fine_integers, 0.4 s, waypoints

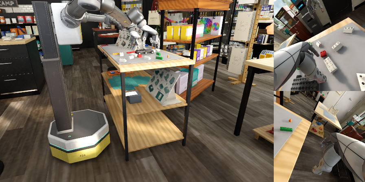R 559 -430 991, 0 1 -100, 97 -26 0, 55, tips 11 2 134, 16 100 136, 7 47 80, -11 44 71. L 578 -26 927, 0 0 -100, -33 94 0, 51, tips 11 -4 134, 17 -96 135, 7 -47 80, -11 -43 71. Base. Camera 85 -1538 1167, 29 88 -38, 95 -32 -2
55901,-42953,99137,-24856,-19112,-6,5502,1069,232,13388,1639,9988,13556,657,4719,7991,-1066,4358,7146,57827,-2578,92691,-5218,30972,-13,5080,1102,-446,13406,1656,-9612,13541,710,-4681,7988,-1081,-4345,7117,0,0,0

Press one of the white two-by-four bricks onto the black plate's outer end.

55921,-42926,99133,-24860,-19115,-5,5504,1007,174,13381,1638,10050,13550,660,4726,7912,-1065,4358,7155,56480,-3529,91337,-6603,30728,-83,5063,1091,-479,13404,1657,-9691,13540,708,-4750,8031,-1083,-4295,7171,-2,19,0
